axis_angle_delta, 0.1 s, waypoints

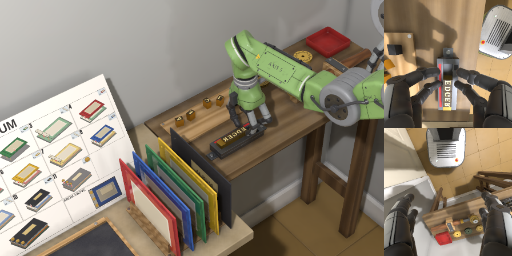R 318 13 241, 0 0 -100, 0 100 0, 126, tips 18 -74 147, 18 74 147, -18 74 147, -18 -74 147. L 453 346 45, 2 -7 -100, -95 -32 0, 26, tips 18 21 130, 18 -21 130, -18 -22 147, -18 21 147. Base. Camera -685 804 1210, 70 -19 -69, -30 -95 -5

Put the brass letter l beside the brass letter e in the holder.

right position: -0.1 0.0 0.0
left position: 0.3 0.0 0.8; rotation: -0.11 -0.30 -0.95 0.6; gripper: 2.6; thumb: 0.0 0.0 0.0; index: 0.0 0.0 0.0; middle: 0.0 0.0 0.0; ring: 0.0 0.0 -0.1
base: 0.0 0.0 0.0
